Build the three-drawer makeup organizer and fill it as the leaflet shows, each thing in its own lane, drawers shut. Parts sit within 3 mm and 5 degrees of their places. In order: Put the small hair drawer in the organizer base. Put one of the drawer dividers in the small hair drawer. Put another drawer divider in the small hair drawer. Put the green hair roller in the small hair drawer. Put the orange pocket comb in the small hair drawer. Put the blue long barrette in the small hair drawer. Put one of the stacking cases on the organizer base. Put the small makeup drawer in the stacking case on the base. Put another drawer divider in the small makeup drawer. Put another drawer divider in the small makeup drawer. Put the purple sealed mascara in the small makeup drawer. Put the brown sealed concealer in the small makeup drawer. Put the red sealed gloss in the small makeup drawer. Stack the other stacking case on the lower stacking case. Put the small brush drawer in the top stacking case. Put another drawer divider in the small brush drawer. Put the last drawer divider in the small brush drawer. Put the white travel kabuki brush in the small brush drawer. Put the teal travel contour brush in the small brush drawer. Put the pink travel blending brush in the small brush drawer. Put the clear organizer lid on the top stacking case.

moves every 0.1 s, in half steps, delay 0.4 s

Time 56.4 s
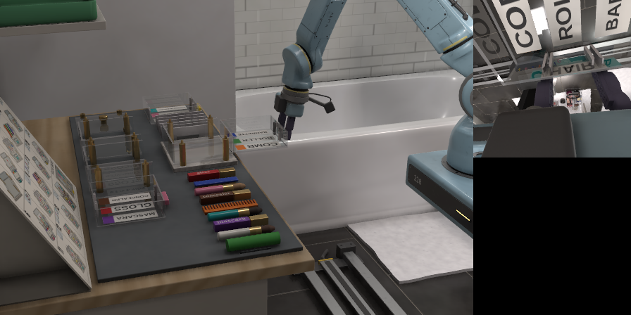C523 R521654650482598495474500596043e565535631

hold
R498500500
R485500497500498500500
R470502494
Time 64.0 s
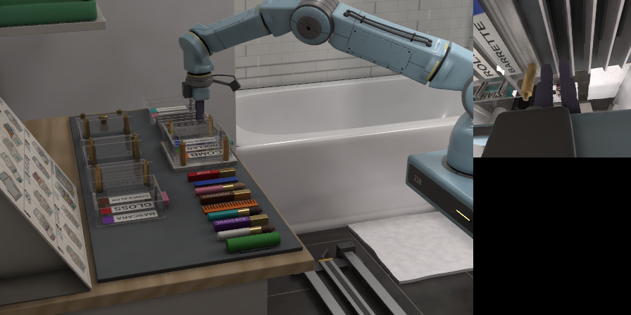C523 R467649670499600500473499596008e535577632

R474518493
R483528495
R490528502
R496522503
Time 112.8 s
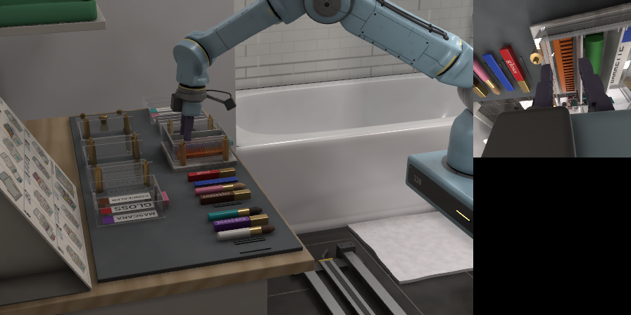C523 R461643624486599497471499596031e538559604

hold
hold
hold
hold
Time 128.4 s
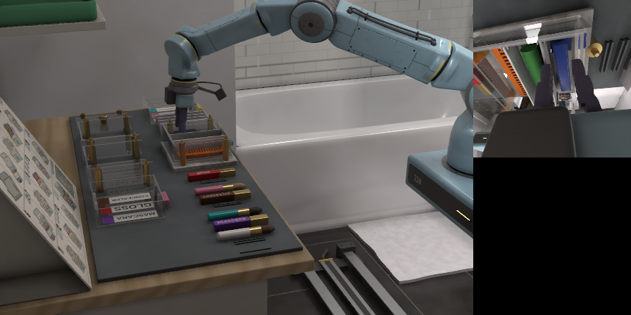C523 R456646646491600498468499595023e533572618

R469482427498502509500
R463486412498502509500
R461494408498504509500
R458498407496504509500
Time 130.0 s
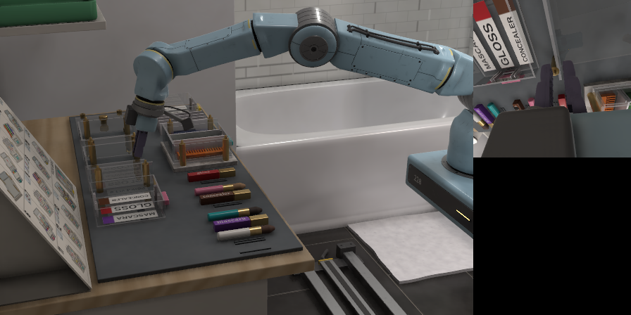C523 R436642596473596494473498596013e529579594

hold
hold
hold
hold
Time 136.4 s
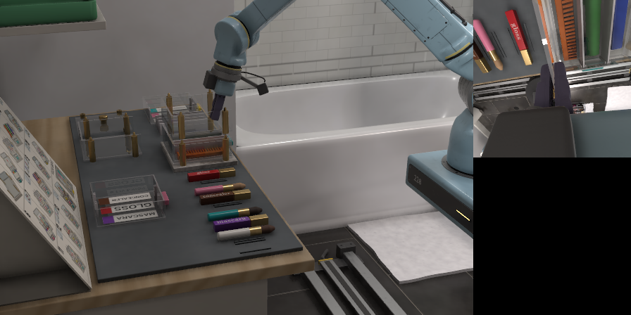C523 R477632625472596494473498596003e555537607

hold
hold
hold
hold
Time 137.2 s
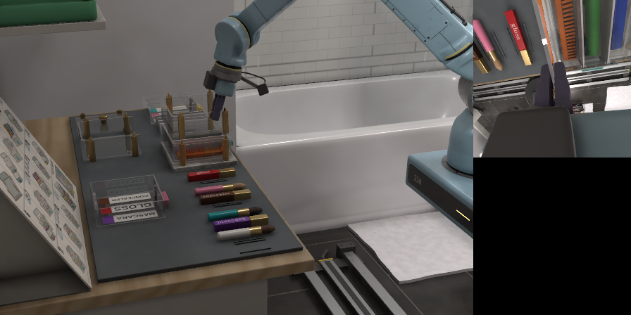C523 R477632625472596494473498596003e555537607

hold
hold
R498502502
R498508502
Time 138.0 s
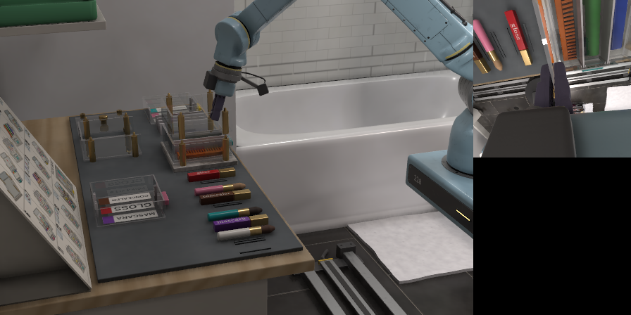C523 R477632625472596494473498596003e555538607

R500510500
R500506500
R500500500
hold
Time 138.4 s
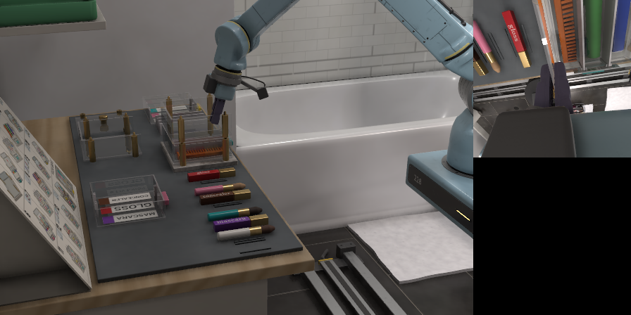C523 R477634626472596494473498596003e554539608

hold
hold
hold
hold
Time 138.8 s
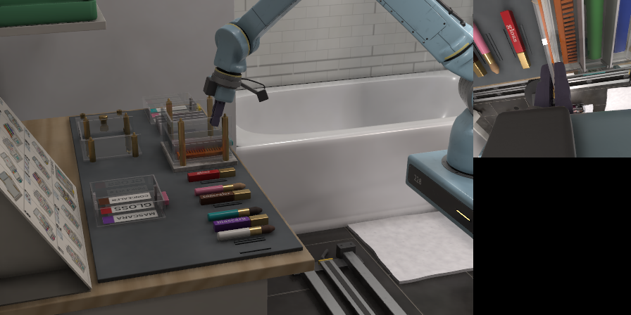C523 R477635626472596494473498596003e554539608

hold
hold
R500500500500500500510
R500500500500500500507
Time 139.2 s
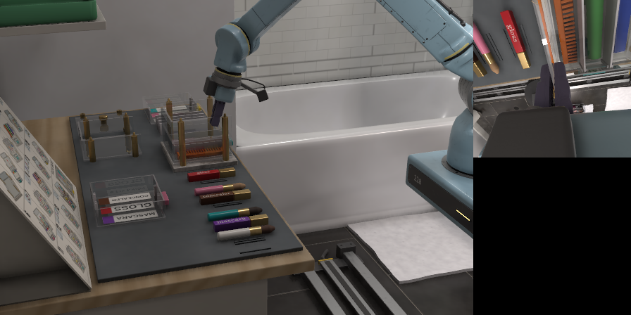C523 R477635626472596494473498596003e554539608

hold
hold
hold
hold
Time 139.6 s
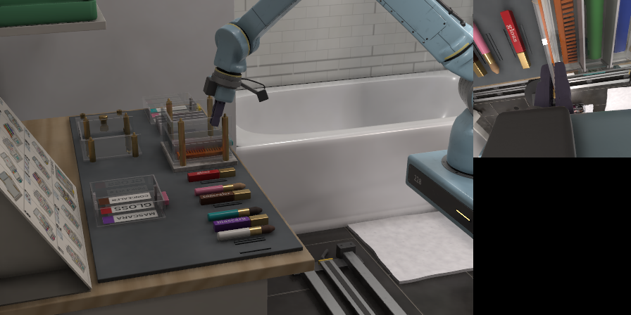C523 R477635626472596494473498596007e554539608

hold
hold
hold
hold
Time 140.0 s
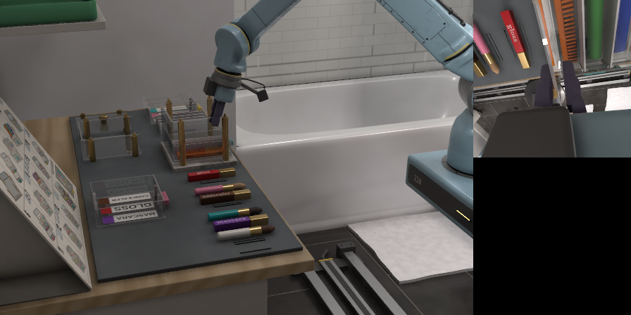C523 R477635626472596494473498596013e554539608

hold
hold
hold
hold
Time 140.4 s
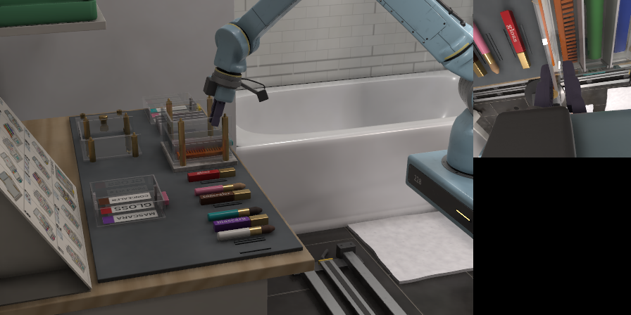C523 R477635626472596494473498596013e554539608

R500478500
R499454496
R496444482
R489454466502498498540
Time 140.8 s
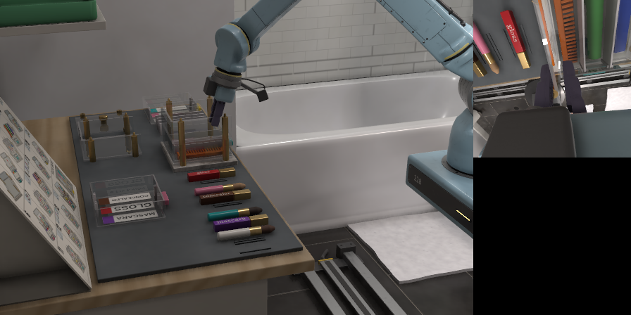C523 R477635626472596494473498596013e554539608

R475476438501498496540
R466498413501500496539
R463516399501500494500
R462526397501500494500
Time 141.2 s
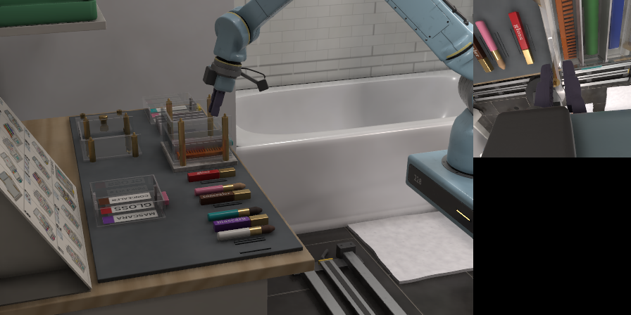C523 R477627624471596494473498596013e557536606

R461532402501500494500
R463538401501500494500
R464544403501500496500
R464550407501500496500
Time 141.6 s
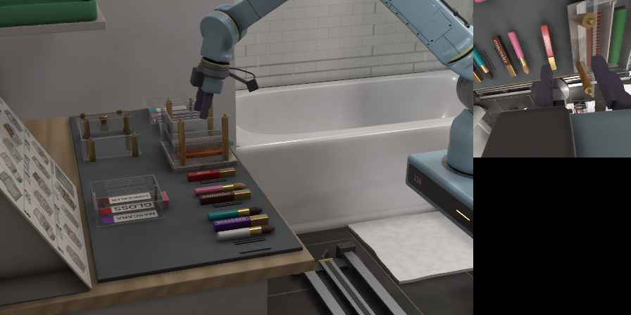C523 R470626607475597495472498596052e553539595

R468556413501500496500
R472560424501500496500
R481554449
R489540476
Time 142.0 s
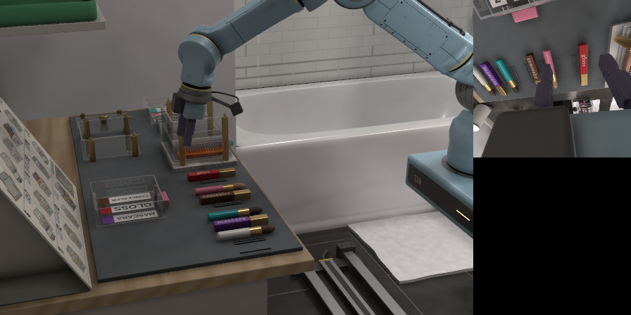C523 R462633586479598496472498596054e546549583

R496520491
hold
hold
hold
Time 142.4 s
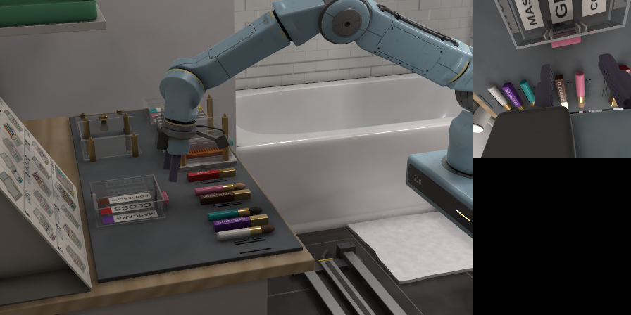C523 R456646569482598497472498596054e540563574

hold
hold
hold
hold
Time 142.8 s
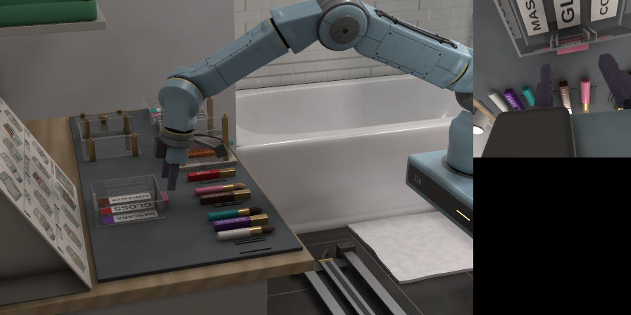C523 R456648568482598496472498596054e539565573

hold
hold
hold
hold
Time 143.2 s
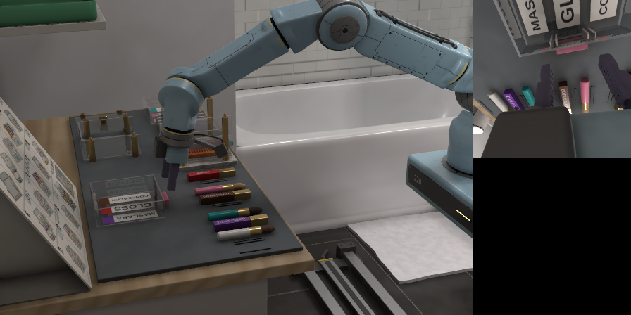C523 R456648568482598496472498596054e539565574

R494516499
R487532499500502500500
R490542500
R494540501
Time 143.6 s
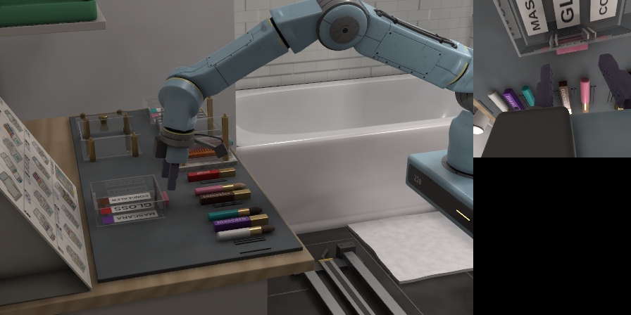C523 R456648568482598496472498596054e539565574

R497532505
R497522507
R499508504
hold
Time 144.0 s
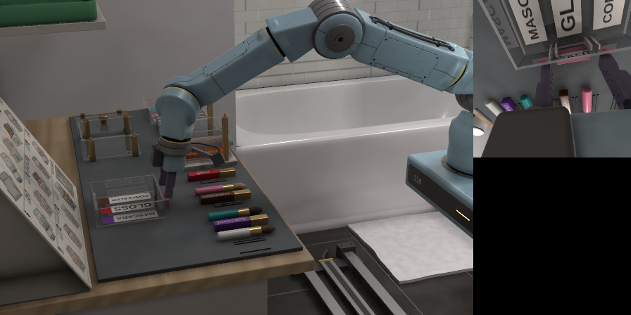C523 R454654568482598497473498596054e537570573

hold
R500500500500500498460
R500500500500500498460
R500500500500500500460
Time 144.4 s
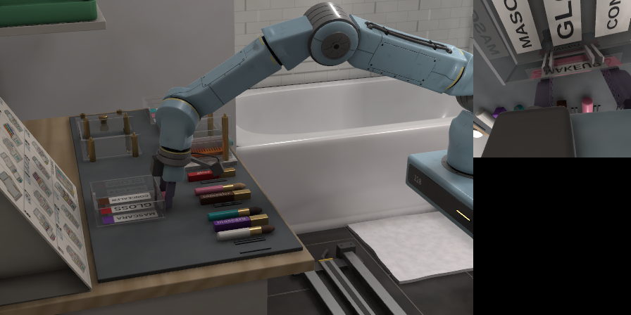C523 R453659569482598497473498596054e535573574

R500500500500500502460
R500500500500500500490
R500500500500500500490
R500500500500500500490
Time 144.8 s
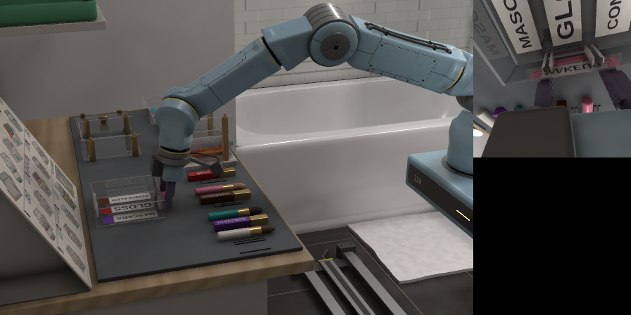C523 R453659569483598496473499596046e535573574

hold
hold
hold
hold
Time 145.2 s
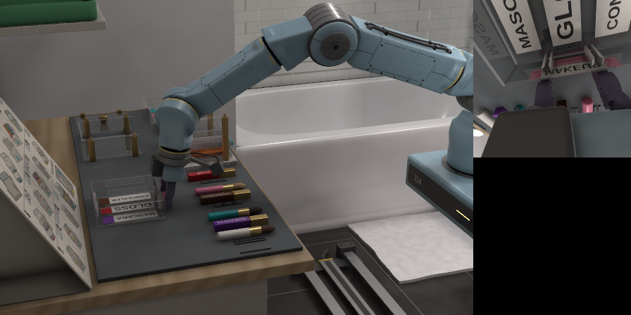C523 R453659569482598496473499596043e535573574

hold
hold
hold
hold
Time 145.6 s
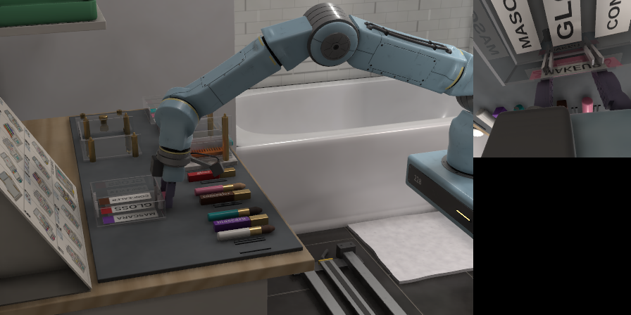C523 R453659569482598496473499596043e535573574

hold
hold
hold
R498480500
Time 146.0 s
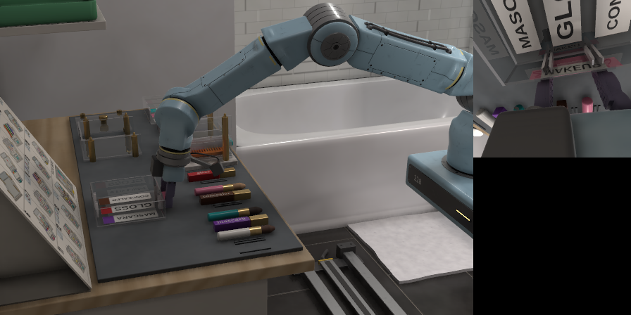C523 R453659569482598496473499596043e535573574

R500456502
R511428512
R521414524
R533414542e539424512
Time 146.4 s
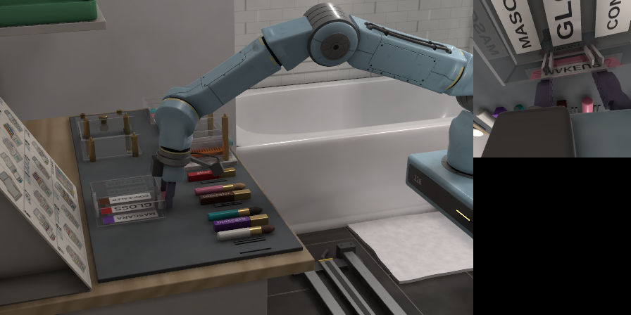C523 R453659569483598496473499596043e535573574

R544424554e543420520
R554436562
R557444568
R560452571
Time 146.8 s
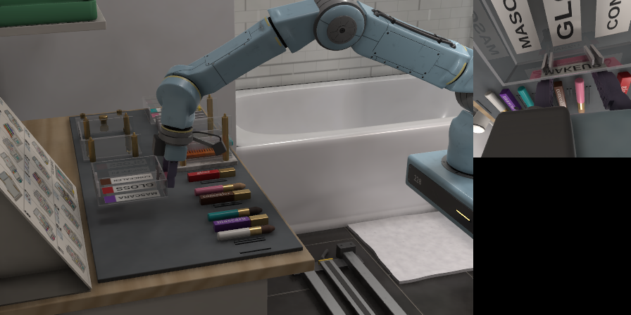C523 R456646572483598496473499596043e539563576

R560458571502498500500
R562464573
R565468576
R565470576
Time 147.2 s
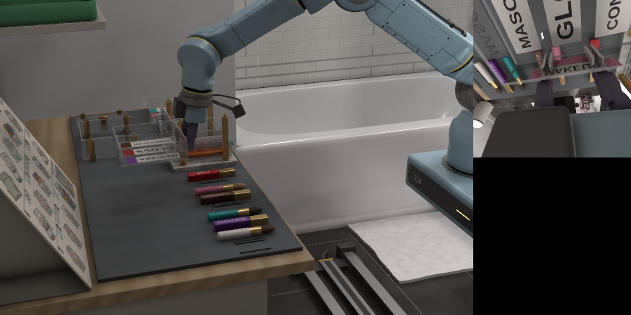C523 R467631585483598496473499596043e549546582

R563474577
R563478577
R566482580
R568486580
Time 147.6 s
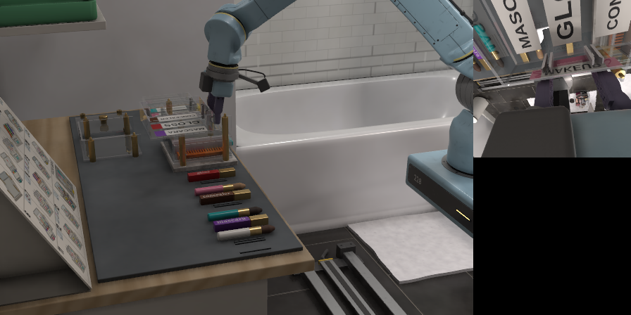C523 R481623601483598497473499596043e559534591

R565492578
R566496580
R566500580
R566510580
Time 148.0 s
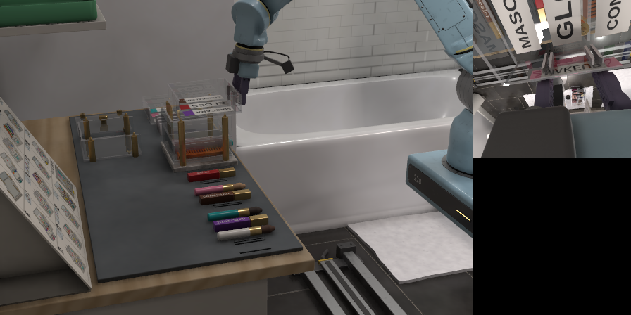C523 R495619618483599496473499596043e569526600

R563522577e517496533
R554538564e503504532
R540552547e489512535
R522572528e472522534
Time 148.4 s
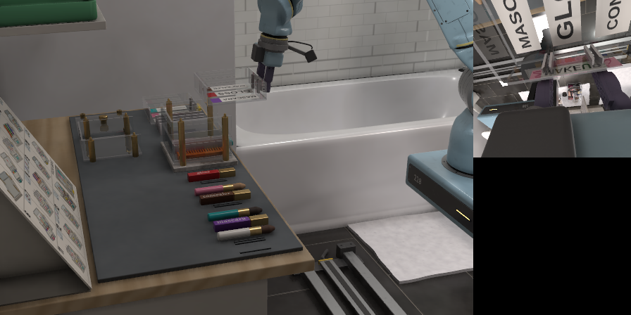C523 R509618636483599496473499596043e577521608

R508582511e460530533
R500566500e466526525
R502544500e479518519
R502520500e490510510
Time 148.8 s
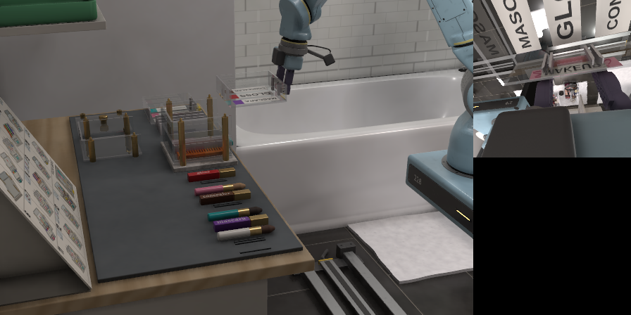C523 R521626650484599496473499596043e578522616

Re498502502
R500498498
R500498498498500502500
R498498500
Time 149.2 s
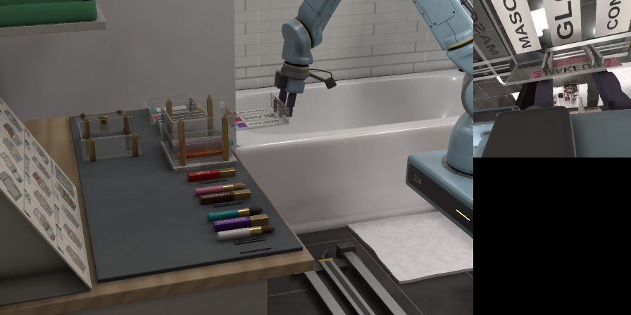C523 R522640651484599497473499596043e570527621

hold
hold
hold
hold
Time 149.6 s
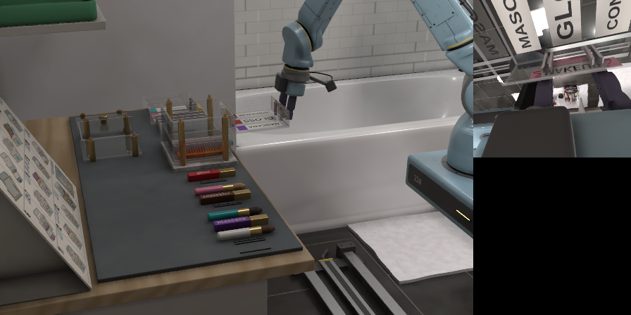C523 R522641651484599496473499596043e570528622

hold
hold
hold
hold
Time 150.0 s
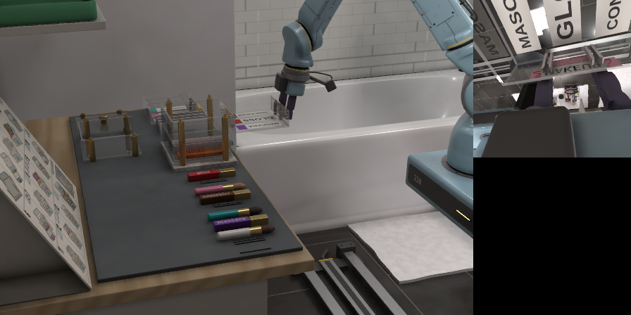C523 R522641651483599496473499596043e570528622

hold
hold
hold
hold
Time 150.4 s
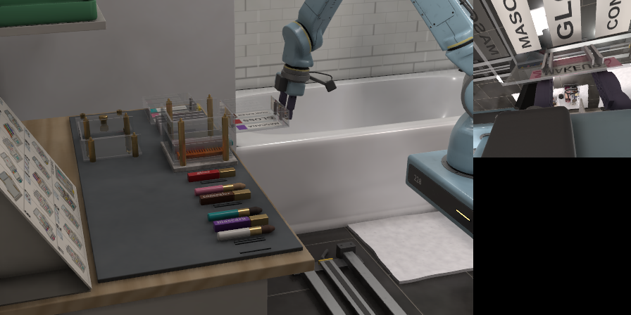C523 R522641651483599496473499596043e570528622

hold
hold
hold
hold
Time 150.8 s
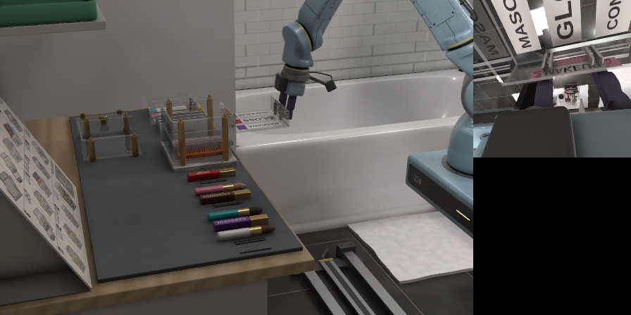C523 R522641651483599496473499596043e570528622

hold
hold
R487500495
R469500490500502500500
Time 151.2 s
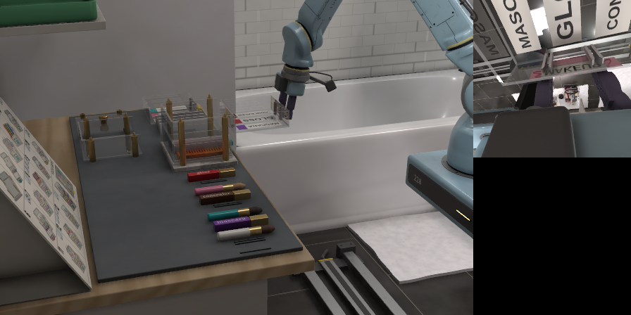C523 R522641651483599496473499596043e570528622

R452500485
R439500482
R429498482
R422498479
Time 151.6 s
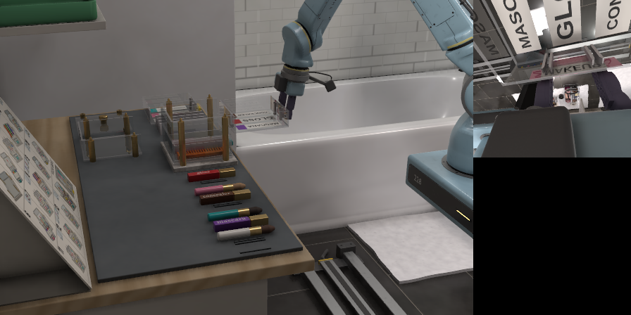C523 R521641651483598496473499596043e570528622

R422500477
R424500477
R435500483
R450500488
